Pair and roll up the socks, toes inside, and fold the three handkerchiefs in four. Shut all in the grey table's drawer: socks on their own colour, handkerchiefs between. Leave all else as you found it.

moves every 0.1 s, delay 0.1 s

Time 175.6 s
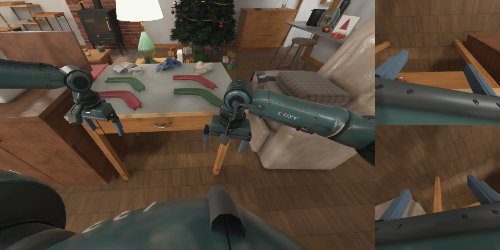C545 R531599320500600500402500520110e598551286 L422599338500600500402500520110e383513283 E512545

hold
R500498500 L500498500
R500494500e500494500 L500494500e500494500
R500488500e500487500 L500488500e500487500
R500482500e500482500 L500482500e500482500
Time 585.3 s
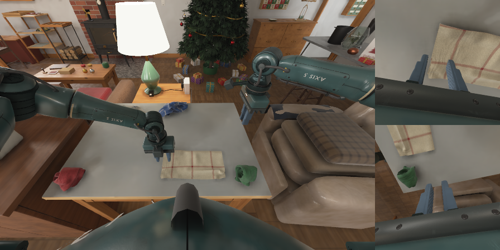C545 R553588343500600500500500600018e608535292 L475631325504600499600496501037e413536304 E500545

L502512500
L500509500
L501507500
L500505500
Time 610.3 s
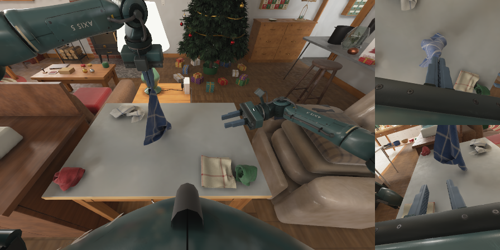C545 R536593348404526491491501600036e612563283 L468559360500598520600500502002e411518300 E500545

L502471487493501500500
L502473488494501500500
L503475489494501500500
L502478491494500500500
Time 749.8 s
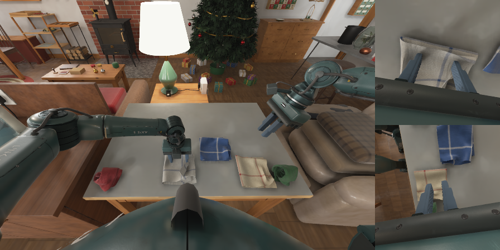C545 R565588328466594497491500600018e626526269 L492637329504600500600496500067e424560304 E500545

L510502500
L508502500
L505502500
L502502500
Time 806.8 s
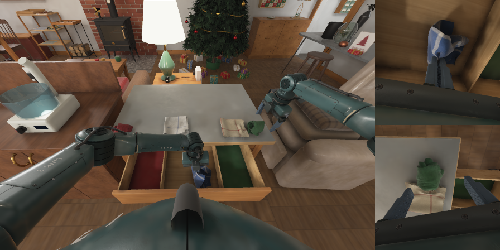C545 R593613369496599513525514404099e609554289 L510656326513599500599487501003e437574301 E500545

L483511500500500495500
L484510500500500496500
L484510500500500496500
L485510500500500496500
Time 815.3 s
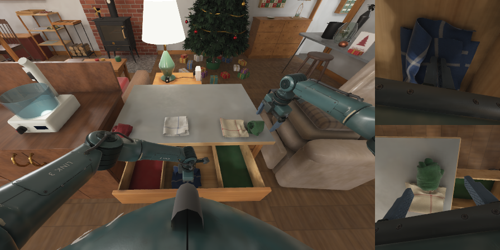C545 R593613369496599513525514404099e609554289 L501673325500600503502503400005e444575300 E500545

L500501500
L500502500
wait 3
L500501500
L500502500
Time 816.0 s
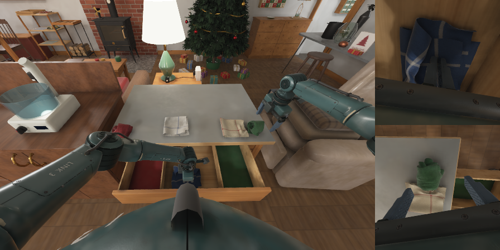C545 R593613369496599513525514404099e609554289 L501674325500600503502503400005e444575300 E500545

L500502500
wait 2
L500501500
L500502500
L500502500
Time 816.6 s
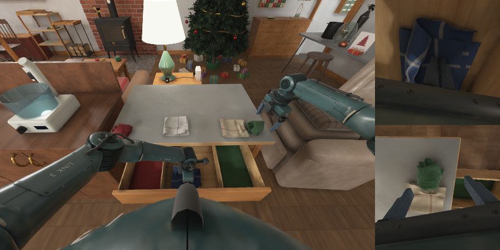C545 R593613370496599513525514404099e609554289 L501675325500600503502503400005e445576300 E500545

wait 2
L500502503501500500540
L500501506501500500540
L499501509501500500540
L500501510502500500540
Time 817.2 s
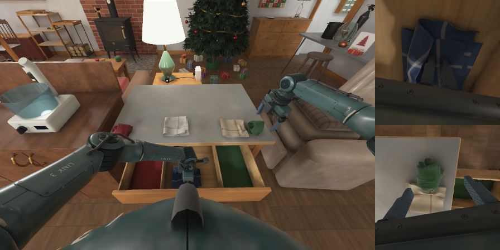C545 R593613370496599513525514404099e609554289 L501674327500600504501504400017e445576300 E500545

L500501510502500500540
L499501511501500500540
L499501511501500500540
L499501510502500500533
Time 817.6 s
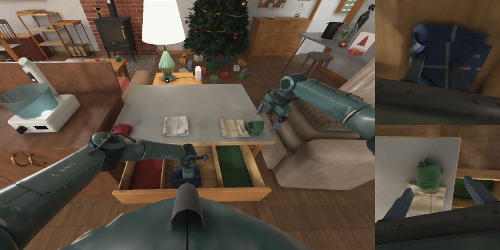C545 R593613370496599513525514404099e609554289 L501674332500600506501506400057e447576300 E500545

L500501509
L500501507
hold
hold
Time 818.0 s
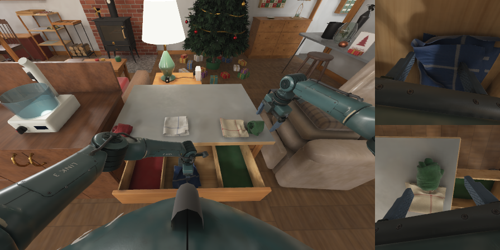C545 R593613370496599513525514404099e609554289 L501674335500600507501507400086e448576300 E500545

hold
hold
L502502499501500500512
L505502498
L507502497
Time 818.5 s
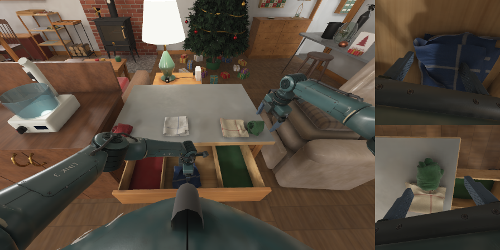C545 R593613370496599513525514404099e609554289 L502674335500600508501508400093e448576300 E500545

L507502497
L507502497
L507502497
hold
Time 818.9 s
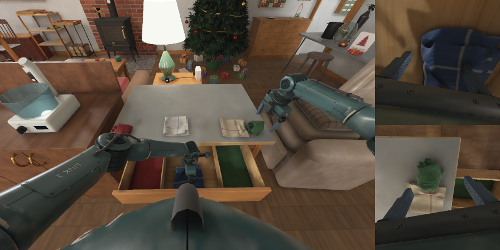C545 R593613370496599513525514404099e609554289 L505674334500600507501507400098e450576300 E500545

hold
hold
L500497499500499500462
L500491498
L500486498501500500500
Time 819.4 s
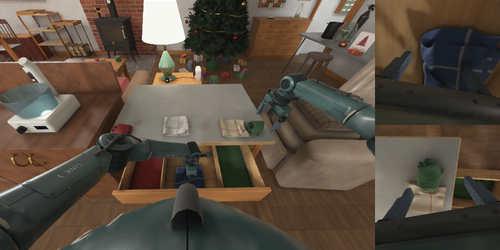C545 R593613369496599513525514404099e609554289 L505673333500600507501507400095e451576300 E500545

L499483498
L495479497499500500500
L489476497498500500500
L482475497496500500500
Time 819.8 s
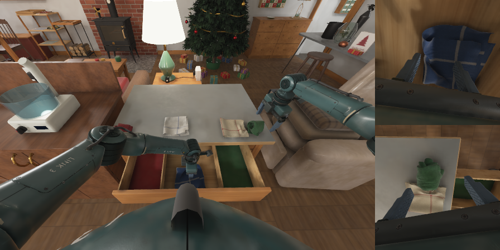C545 R593613369496599513525514404099e609554289 L504666332500600508501508400060e446571303 E500545

L478475496495500500500
L479477497496500500500
L484482498497500500500
L491491498
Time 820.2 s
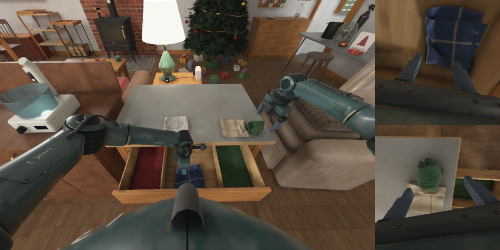C545 R593613370496599513525514404099e609554289 L496655331500600502501502400060e435564305 E500545

L497498499
hold
hold
hold
L496490500499499500540
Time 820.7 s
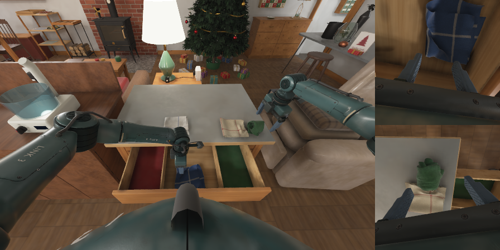C545 R593613369496599513525514404099e609554289 L494652330500600501501501400060e432562305 E500545

L491479500499498500540
R500500501 L487471501500496500540
L485469500500496500535e481477502
L483469500500496500500
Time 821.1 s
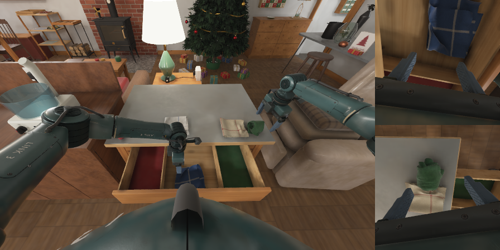C545 R593613370496599513525514404099e609554289 L490645331500600500505500400084e427558306 E500545

R500500501 L481471500500495500500
L477475502500494500500
R499500502 L472478505500494500500
L466479509501494501500
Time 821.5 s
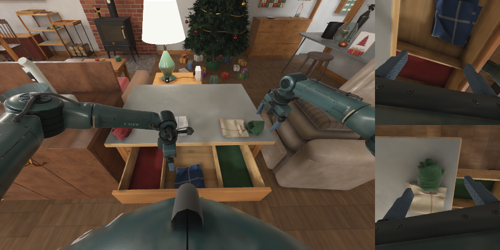C545 R593613370496599513525514404099e609554289 L480631331500600501513501401110e414547304 E500545

R500500502 L461480512501493501500
R500501504500502500500 L457481516501492500500
R499503506499504500500 L455482518502491500500
R498506508498506499500 L455485519502491501500
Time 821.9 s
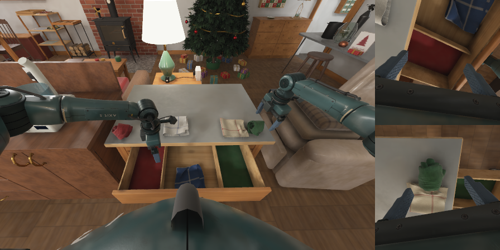C545 R592613371497599513524514404099e608554290 L465623336500600502523502403110e404543299 E500545

R498509510498508499500 L456487520501491501500
R498511511498509499500 L459490520501492501500
R497513510497509499500 L463492519501493501500
R498513508498508500500 L466494518501493500500
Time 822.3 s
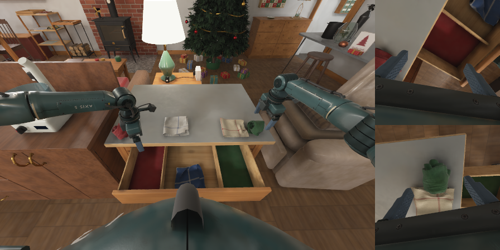C545 R592617375499599510513510401099e601555295 L446617344499600505535505407110e395540293 E500545

R499513506499505500500 L468495518500492500500e495496496
R500514503 L470497519500492501500
R500516502 L471497520500493501500
R500517501 L471498520500493500500
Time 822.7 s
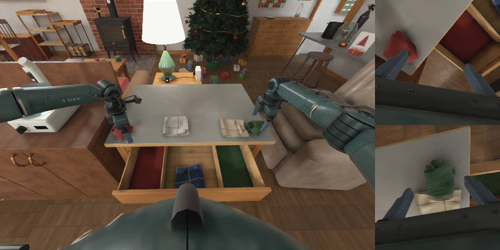C545 R591622378499600508506508400099e593557299 L432615353498600505546505411110e392539291 E500545

R499518501 L473498519500493500500
R500519500 L476498518500494500500
R500518500500501500500 L479498516500495500500
R500514500 L482499513501496500500
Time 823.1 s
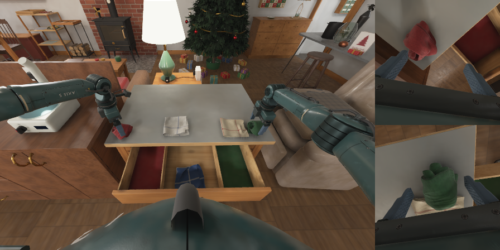C545 R591630378499600508506508400099e589560300 L420614361497600504554505416110e393540292 E500545

R499510500500500500500 L487499510501497500500
R500505500 L493499506500498501500
R500502501
hold
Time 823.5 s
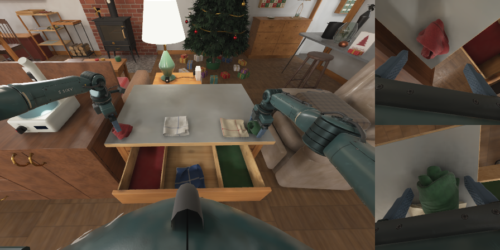C545 R591635378500600508505508400099e585562301 L414613366497600504558505419110e395540293 E500545

hold
L499504502500505499500
L499507503499511499500
L500510504499515499500
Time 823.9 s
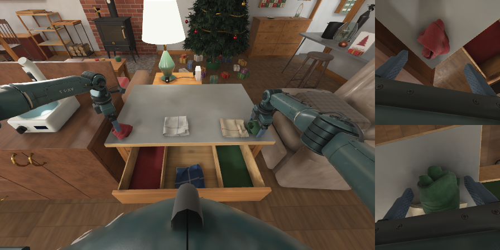C545 R591635379499600508505508400099e585562302 L414614366497600504556505417110e395541294 E500545

R500501500 L499511506499517500500
L499513506499518500500
R500501500 L500513505499517499500
L499513504499513499500
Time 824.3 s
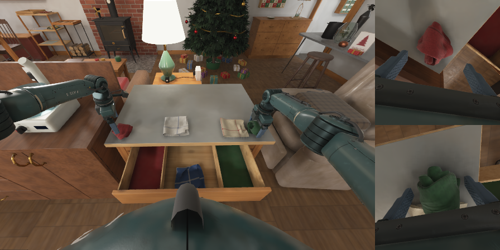C545 R591635378500600508505508400099e585562302 L414619368499600503534503406110e399544296 E500545

L500513503499508500500
R500501500 L500513501500504500500
L500513500
L499513500
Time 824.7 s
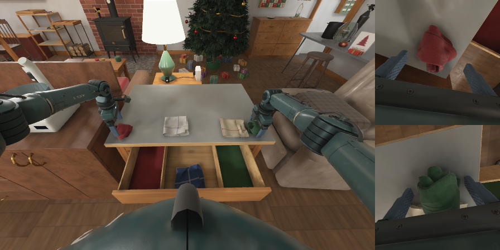C545 R591636378500600508505508400099e584562302 L414625369500600502521502402110e402548297 E500545

L500514500
R500501500 L500514500
L500514500
L500513500
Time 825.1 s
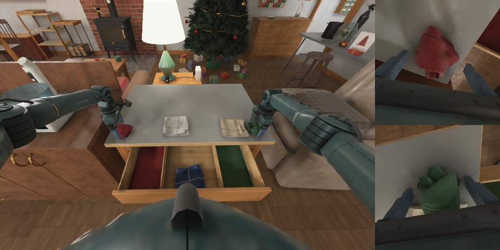C545 R591636378500600508505508400099e584562302 L414631369500600502521502402110e404552298 E500545

L500511500
L500509500
L500507500
L500504500
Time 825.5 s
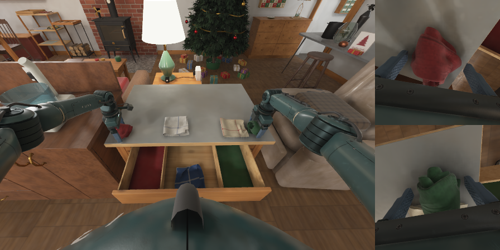C545 R591636378500600508505508400099e584562302 L414636369500600502521502402110e406554298 E500545

hold
hold
hold
hold
R500501500500500500495 L500500500500500500495
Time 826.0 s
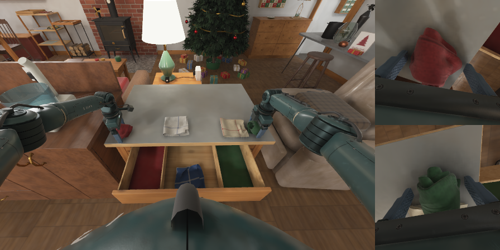C545 R591636378500600508505508400099e584562302 L414637369500600502521502402110e406555298 E500545

L500501500
R500501500500500500495 L500501500500500500495
L500501500
R500500500500500500495 L500501500500500500495
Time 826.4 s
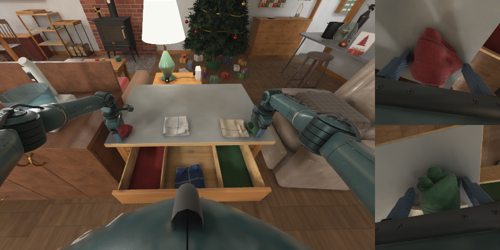C545 R591636378500600508505508400090e584562302 L414637369500600502521502402101e406555298 E500545

hold
R500500500500500500495 L500500500500500500495
hold
R500500500500500500495 L500500500500500500495
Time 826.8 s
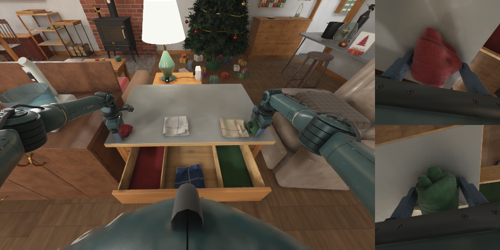C545 R591636378500600508505508400080e584562302 L414637369500600502521502402091e406555298 E500545

hold
R500500500500500500495 L500500500500500500495
hold
R500500500500500500495 L500500500500500500495
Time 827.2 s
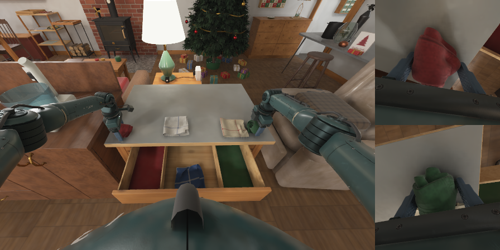C545 R591636378500600508505508400070e584562302 L414637369500600502521502402081e406555298 E500545

hold
R500500500500500500495 L500500500500500500495
hold
R500500500500500500495 L500500500500500500495
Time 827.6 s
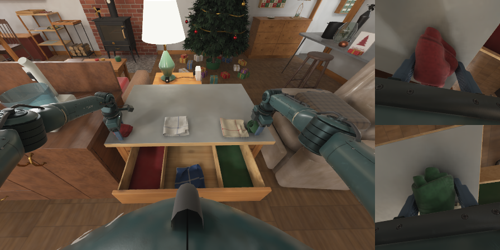C545 R591636378500600508505508400060e584562302 L414637369500600502521502402071e406555298 E500545

hold
R500500500500500500495 L500500500500500500495
hold
R500500500500500500495 L500500500500500500495
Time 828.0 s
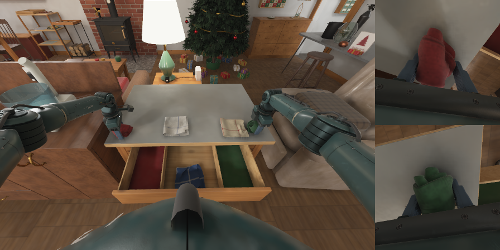C545 R591636378500600508505508400050e584562302 L414637369500600502521502402061e406555298 E500545

hold
R500500500500500500495 L500500500500500500495
hold
R500500500500500500495 L500500500500500500495
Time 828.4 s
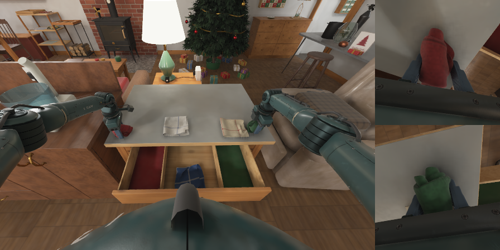C545 R591636378500600508505508400041e584562302 L414637369500600502521502402052e406555298 E500545

hold
R500500500500500500495 L500500500500500500495
hold
R500500500500500500495 L500500500500500500495
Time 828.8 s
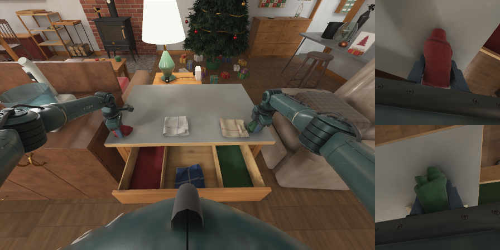C545 R591636379500600508505508400031e584562302 L414637369500600502521502402042e406555299 E500545

hold
R500500500500500500495 L500500500500500500495
hold
R500501500500500500495 L500500500500500500495
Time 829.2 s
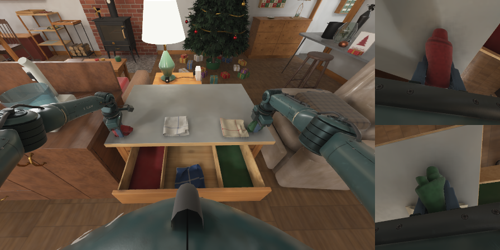C545 R591636379500600508505508400023e584562302 L414637369500600502521502402032e406555299 E500545

hold
R499501500500500500495 L500501500500500500495
hold
L500501500500500500495
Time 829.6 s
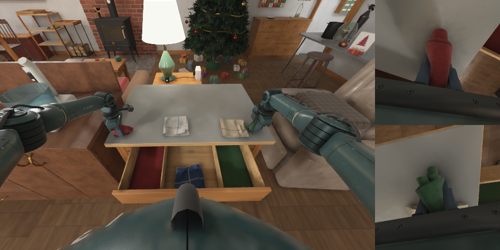C545 R591636379500600508505508400018e584562302 L414637369500600502521502402024e406555299 E500545

hold
R500500500500500500495 L500500500499500501495
hold
R500501500500500500505 L500501500500500500495
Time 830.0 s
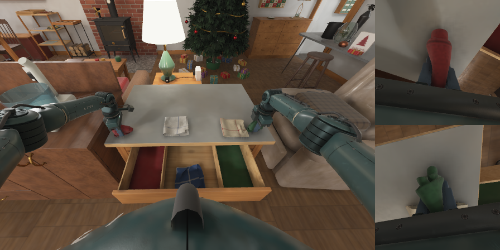C545 R591636379500600508505508400017e584562302 L414637369499600502521502402018e406555299 E500545

L499501500
hold
hold
L500501500500500500495
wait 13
R500492499 L500493499
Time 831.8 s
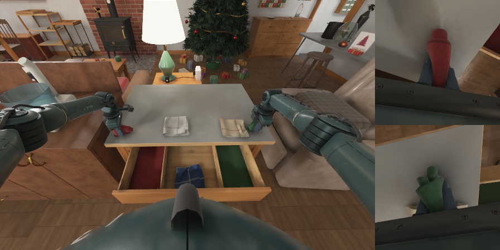C545 R591636379500600508505508400017e584562302 L414637369500600502521502402017e406555299 E500545

R500484498 L500484498
R501480497 L500479498
R500480495 L501479496
R496483489499500500500e524491490 L506482490500501500500
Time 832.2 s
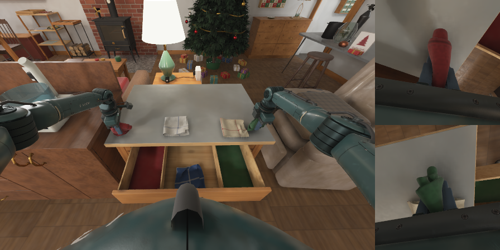C545 R591631378500600508505508400016e590561300 L414631369500600502521502402017e403552298 E500545

R492486481 L511485481500502500500e480484489
R486488469498500500500 L519488472500503500500e478484486
R482489461497500500500 L526489465500504500500e479485485
R479492458 L530492462499505500500
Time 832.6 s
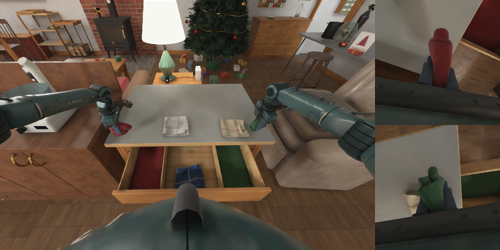C545 R586623367500600506505506400016e606557290 L420624359499600502517502402017e392544291 E500545

R477495459497500501500 L531495463499505499500
R475500462497501501500 L532500465499505499500
R473504465 L531505468499506500500
R471509465498501500500 L531509469499506500500
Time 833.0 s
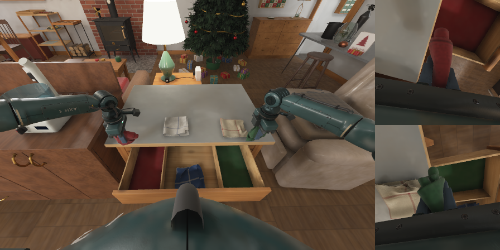C545 R578622352500600504505504400016e613557284 L432623345500600502511502401017e389542288 E500545

R472512467497502500500 L531512470499506499500
R475514473 L527514475499505499500
R481516480499501500500 L521516482499503500500
R487518488499501500500 L514519489
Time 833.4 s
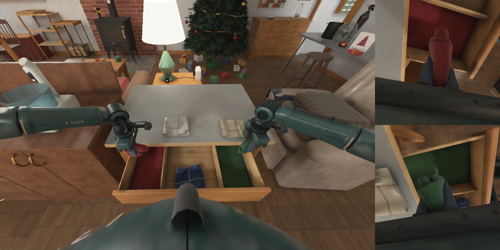C545 R565628337500600501502501400016e614561281 L446629331500600501502501400016e391545289 E500545

R492521493 L508521494
R495523496 L505523496
R496524497 L504524497
R497521498 L503521498
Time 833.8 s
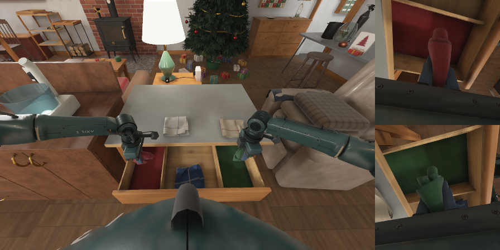C545 R562637334500600500502500400016e612566281 L449638328500600500502500400016e394550291 E500545

R498517498 L502516499500501500500
R499509499 L501509499
hold
hold
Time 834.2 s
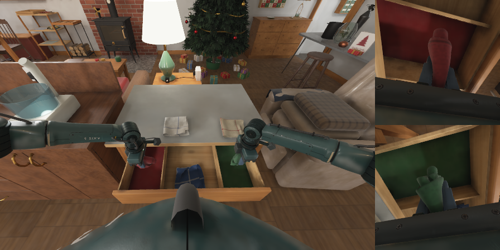C545 R561643333500600500502500400016e611568281 L450644328500600500501500400016e395553291 E500545

hold
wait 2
R500511500 L500511500e504503503
R500524500 L499523501e508510504
R499533499 L499532501e510516503
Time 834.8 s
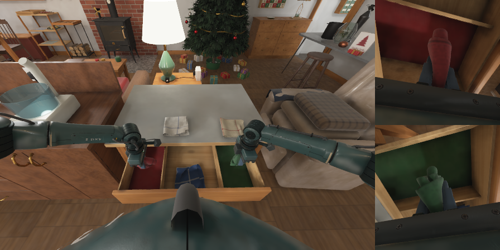C545 R561646333500600500502500400016e610568281 L450647328500600500501500400016e396553292 E500545

R500534499 L499535501e511519502
R500533498 L499533500e511518502
R500528499 L499528500
R500521500 L500522500
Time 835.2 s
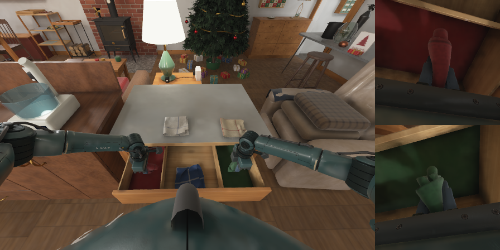C545 R561660333500600500501500400016e606574281 L450661328500600500501500400016e400560293 E500545

R500516500 L500517500
R500513500 L500513501
R500512499 L500511500
R500510500 L500510500
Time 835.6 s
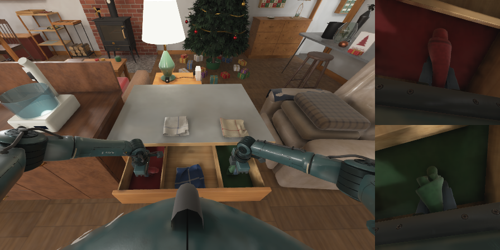C545 R561667333500600500501500400016e603578281 L450668328500600500501500400016e403565293 E500545

R500508500 L499509500
R500507500 L500507500
R500505500 L500505500
R500503500
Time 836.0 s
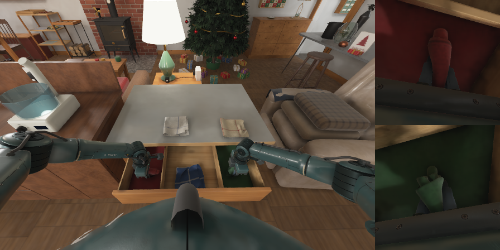C545 R561671333500600500501500400016e601580281 L450672328500600500501500400016e405568293 E500545

hold
hold
hold
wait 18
R500501500500500500540 L500501500500500500540
